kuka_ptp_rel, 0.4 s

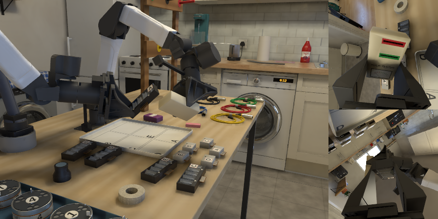R joints 66 13 132 -47 115 24, 313 133 126, 75 65 -12, -58 73 35, 41. L joints 2 15 101 34 49 74, 467 143 149, 35 -67 -65, -74 23 -64, 56. Camera 738 -531 336, -41 87 -26, 90 43 2

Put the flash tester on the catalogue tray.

R: PTP_REL {A1 0.59, A2 3.78, A3 -6.59, A4 -4.53, A5 10.47, A6 4.07}
R: GRIP(31.1)
L: PTP_REL {A1 2.03, A2 -2.30, A3 4.75, A4 -12.64, A5 -0.20, A6 12.01}
L: GRIP(45.5)
